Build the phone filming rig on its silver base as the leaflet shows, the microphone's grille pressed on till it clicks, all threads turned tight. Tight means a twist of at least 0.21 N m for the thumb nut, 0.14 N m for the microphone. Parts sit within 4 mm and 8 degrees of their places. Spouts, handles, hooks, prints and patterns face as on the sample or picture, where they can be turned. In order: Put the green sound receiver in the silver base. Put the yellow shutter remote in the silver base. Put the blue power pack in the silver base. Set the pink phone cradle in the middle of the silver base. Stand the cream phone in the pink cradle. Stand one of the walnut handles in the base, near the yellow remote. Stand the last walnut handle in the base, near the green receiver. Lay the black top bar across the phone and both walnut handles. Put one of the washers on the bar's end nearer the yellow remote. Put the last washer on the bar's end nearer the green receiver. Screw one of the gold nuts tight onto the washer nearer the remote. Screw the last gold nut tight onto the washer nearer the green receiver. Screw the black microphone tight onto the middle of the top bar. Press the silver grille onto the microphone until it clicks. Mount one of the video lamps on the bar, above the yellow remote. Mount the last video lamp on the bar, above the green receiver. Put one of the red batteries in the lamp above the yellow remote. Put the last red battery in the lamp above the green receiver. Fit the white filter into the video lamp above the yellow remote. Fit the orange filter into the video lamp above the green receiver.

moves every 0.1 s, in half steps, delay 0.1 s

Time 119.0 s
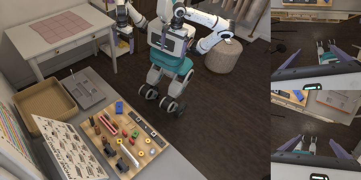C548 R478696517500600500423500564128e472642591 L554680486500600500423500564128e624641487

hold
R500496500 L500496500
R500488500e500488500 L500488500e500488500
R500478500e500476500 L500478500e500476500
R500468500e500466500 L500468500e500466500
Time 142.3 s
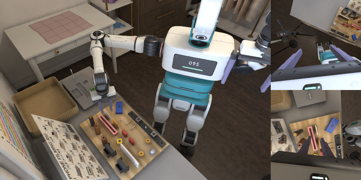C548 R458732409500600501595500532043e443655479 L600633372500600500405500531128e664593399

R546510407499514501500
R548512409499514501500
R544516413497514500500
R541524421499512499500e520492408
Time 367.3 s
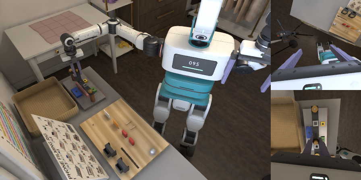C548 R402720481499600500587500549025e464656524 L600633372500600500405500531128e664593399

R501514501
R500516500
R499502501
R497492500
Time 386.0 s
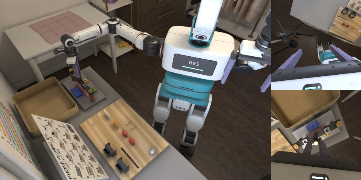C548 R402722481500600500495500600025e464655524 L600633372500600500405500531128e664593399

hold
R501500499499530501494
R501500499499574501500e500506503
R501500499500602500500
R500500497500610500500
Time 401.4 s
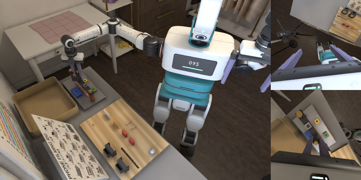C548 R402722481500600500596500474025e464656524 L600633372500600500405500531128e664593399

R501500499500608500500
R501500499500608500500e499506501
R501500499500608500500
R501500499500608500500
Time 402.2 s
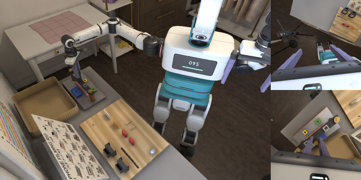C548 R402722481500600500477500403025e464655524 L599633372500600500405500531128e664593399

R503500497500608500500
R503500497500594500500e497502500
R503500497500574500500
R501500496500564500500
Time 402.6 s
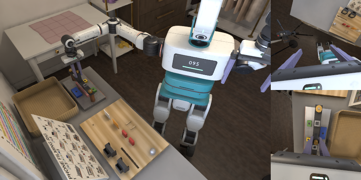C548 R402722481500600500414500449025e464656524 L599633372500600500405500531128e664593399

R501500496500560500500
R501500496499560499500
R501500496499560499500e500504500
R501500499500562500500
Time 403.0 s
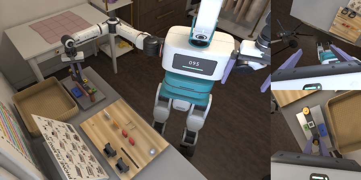C548 R402722481500600500400500490025e464655524 L600633372500600500405500531128e664593399

R500500500500562500500
R501500501500562500500e503500503
R501500504500562500500
R501500504500562500500
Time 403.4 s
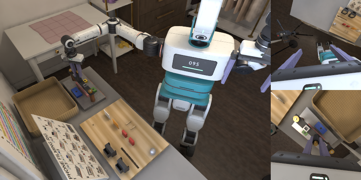C548 R402722480500600500406500535025e464655524 L599633372500600500405500531128e664593399

R503500503500562500500e500506503
R504500501500548500500
R504500501
R504500501501506499500
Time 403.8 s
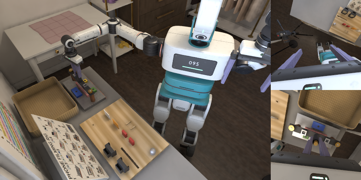C548 R402722481499600500421500562025e464656524 L599633372500600500405500531128e664593399

hold
R500500500500500500500
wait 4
R500500500500500500522
hold
hold
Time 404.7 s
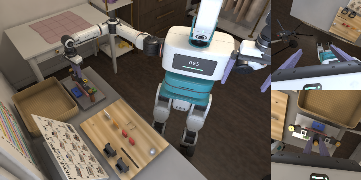C548 R402722481500600500422500562025e464656524 L600633372500600500405500531128e664593399

hold
hold
hold
R501492501
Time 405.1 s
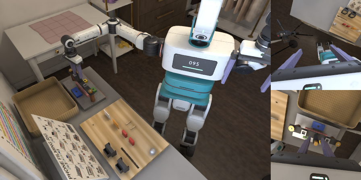C548 R402722481500600500422500562047e464656524 L600633372500600500405500531128e664593399

R503478500500502500500
R503460500
R503440500
R510430490500496500500
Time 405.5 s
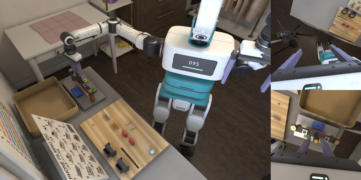C548 R403714481499600500422500563047e464654524 L600633372500600500405500531128e664593399

R529430472500486500500e496482496
R546450452501476499500e500468497
R562486437501468499500e503472500
R570512429500464497500
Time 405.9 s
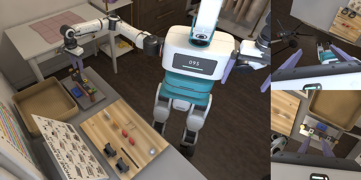C548 R412704471500600501413499549047e464649524 L600633372500600500405500531128e664593399

R573518426499464499500
R573522426499464499500
R573520426499464499500
R573520426499464499500e478510474
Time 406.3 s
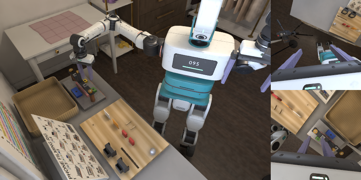C548 R428708455500600500403500523047e462649522 L600633372500600500405500531128e664593399

R573520426499464499500e475510471
R566518433499466499500e474508467
R550514448499474499500e478510471
R539510459499480499500e482500473
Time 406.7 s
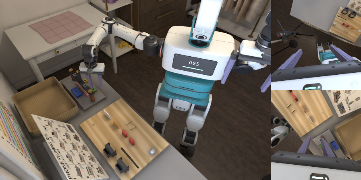C548 R442712441500600500400500499047e457651515 L600633372500600500405500531128e664593399

R534508464500482500500e485478473
R536510465500482500500e489456474
R537510464499482499500e491448467
R536508462499482499500e489454463
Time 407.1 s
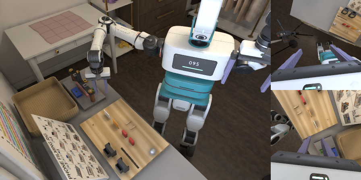C548 R450714433500600500401500485047e454644508 L600633372500600500405500531128e664593399

R536510462500482500500e489454460
R537512464500482500500e491456456
R539510462499480499500e492460455
R539510459499480499500e492462449
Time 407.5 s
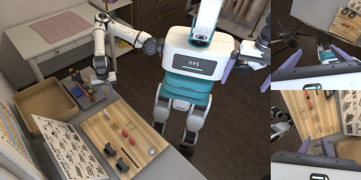C548 R458716425500600500404500471047e451635498 L600633372500600500405500531128e664593399

R539512459500480500500e491468442
R543512458500478500500e494466439
R546512452499476499500e502452428
R550514448499476499500e512440415
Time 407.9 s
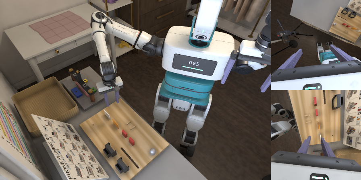C548 R468719416500600501411500455047e450626484 L600633372500600500405500531128e664593399

R559516440499472499500e517446400
R566518430499466499500
R570518426499462499500
R573518426499462499500e524496390
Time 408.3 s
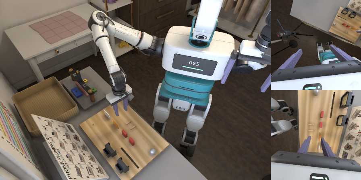C548 R482723401500600501424500435047e455616459 L600633372500600500405500531128e664593399

R573518426497464500500e528504397
R570520426497464500500
R572520425499464499500e537514406
R572518425499464499500e528536414
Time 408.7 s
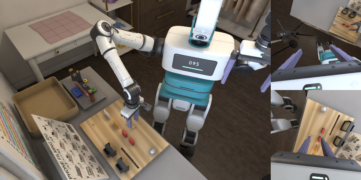C548 R499727385500600501445501416047e463618436 L600633372500600500405500531128e664593399

R570518426499464499500e508574425
R555514438497468500500e495586446
R524508468497484500500e493552476
R504500490
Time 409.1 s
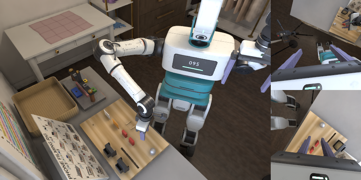C548 R511730373500600501464501407047e464632423 L600633372500600500405500531128e664593399

hold
hold
hold
hold
hold
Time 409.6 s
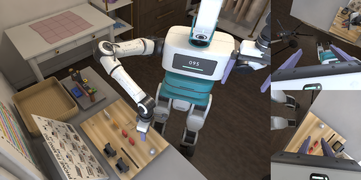C548 R511730373500600500464500407047e464632424 L600633372500600500405500531128e664593399

R497500500
hold
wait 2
R501500499500498500500
hold
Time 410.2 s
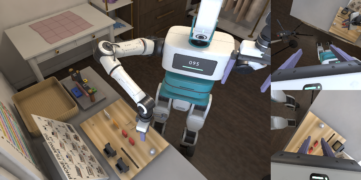C548 R510730373500600500464500407047e464632424 L600633372500600500405500531128e664593399

hold
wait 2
R500502500499500499500
hold
R500500500
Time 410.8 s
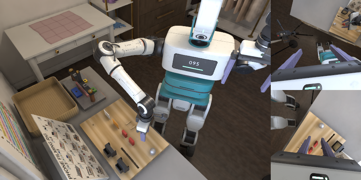C548 R511730373501600499465500406047e464632424 L600633372500600500405500531128e664593399

hold
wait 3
R497500500
R490498501500500503500
R479494501500500506500
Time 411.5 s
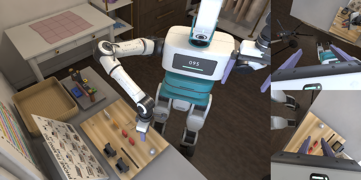C548 R510730373500600499465499406047e464632424 L600633372500600500405500531128e664593399

R466490502498502507500
R455486502498504507500e494482520
R446482505498504510500e494478523
R438478508498504513500e493476527
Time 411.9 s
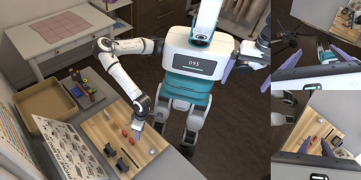C548 R502728373495600498463497407047e463629427 L600633372500600500405500531128e664593399

R428476512498506513500e491470534
R421472516498508513500e491468539
R413468520498508516500e491470545
R409464527498510516500e491470551
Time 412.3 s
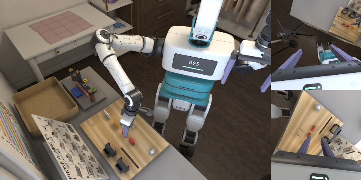C548 R483721377484599497459491409047e460622437 L600633372500600500405500531128e664593399

R409462533500512514500e491470556
R408462540500512514500e491474559
R410462548500512514500e491476565
R413462554500514511500e491480568
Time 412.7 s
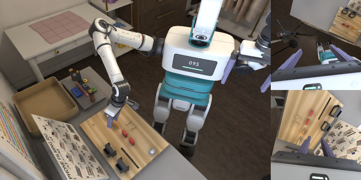C548 R463712385474597498452485414047e457616451 L600633372500600500405500531128e664593399

R419466560501514510500e492486572
R426472567501514507500e493492573
R437480570501512504500e492500575
R447486571501512501500e493506573
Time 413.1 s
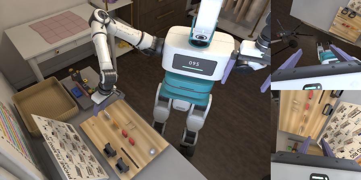C548 R448707398470595500445483418047e455615464 L600633372500600500405500531128e664593399

R457494570501512499500e495514572
R468502567503508494500e494522568
R481512563502506493500
R492518558502504490500
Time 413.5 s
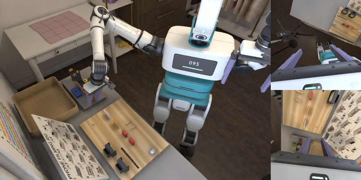C548 R439707414474596502439485423047e453621485 L600633372500600500405500531128e664593399

R505524548502502487500e494540551
R515530538502498487500e491548542
R525534529500494486500e490554535
R532534519500490486500e490556527
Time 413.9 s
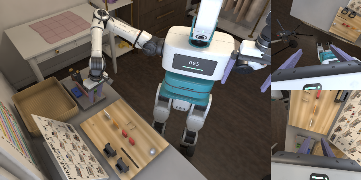C548 R442713423484599502439492421047e451631495 L600633372500600500405500531128e664593399

R538534510500488486500e490556518
R544532502500486486500e489558511
R548530495500482486500e487558501
R550526488499478487500e487556493
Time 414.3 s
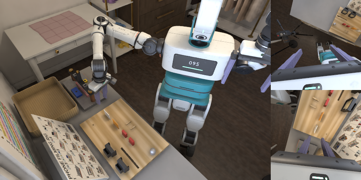C548 R452720424495600500448498415047e449643498 L600633372500600500405500531128e664593399

R551522484497476489500e489552489
R551518481499476490500e489544480
R550514479499476493500e488536473
R547510479500474494500e490532473
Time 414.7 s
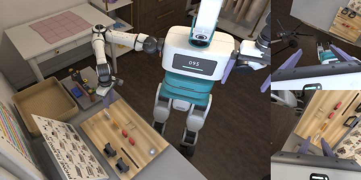C548 R463724420502600499464500407047e446653494 L600633372500600500405500531128e664593399

R544506482499474496500
R541504482500476497500
R536502482500476500500e492518469 Le501500501
R531500483499476501500e493508470
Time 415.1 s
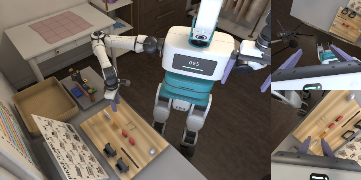C548 R472725416504600500482500402047e445659487 L600633372500600500405500531128e664593399

R530498485499476501500e493506473
R526498486500480500500e493504473
R520498489500482503500e495502477
R516496490500484503500e496498476
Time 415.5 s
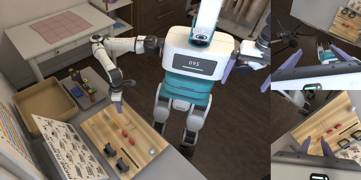C548 R477725413502600500499500400047e444660481 L600633372500600500405500531128e664593399

R513496493500486503500
R509496494500490503500
R507498496500492503500
R506498497501494501500
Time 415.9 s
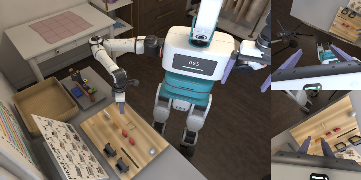C548 R480724412500600500507500400047e443660478 L600633372500600500405500531128e664593399

R504500499500496500500
R501500499
hold
hold
R501482499
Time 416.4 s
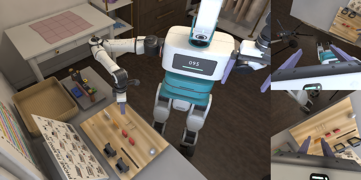C548 R480724411500600500509500400047e443660477 L600633372500600500405500531128e664593399

R507466493
R524466471500498500500e498492449
R543478447e501502415
R556498431500498500500e508510394
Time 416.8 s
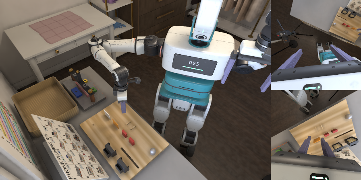C548 R484718407500600500510500400047e443659467 L600633373500600500405500531128e664593399

R562520426500496500500
R562528423500496500500
R565530423500496500500
R565530423
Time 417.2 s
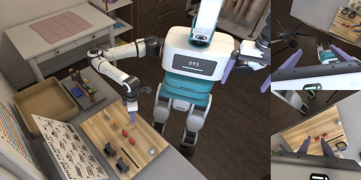C548 R497722391500600501512501401047e449663443 L600633372500600500405500531128e664593399

R563530424497496500500
R562530423497496500500
R562530423499496499500
R557534430499496499500
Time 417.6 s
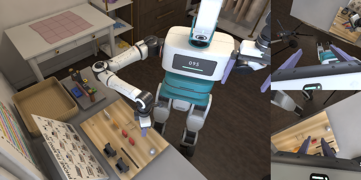C548 R512728374500600501515501401047e460668424 L600633372500600500405500531128e664593399

R549542441
R533550459497498500500
R519550476
R507544490
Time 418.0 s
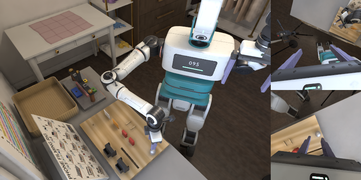C548 R521738363500600501517501401047e469672415 L600633372500600500405500531128e664593399

R500534497
R499520499
hold
hold
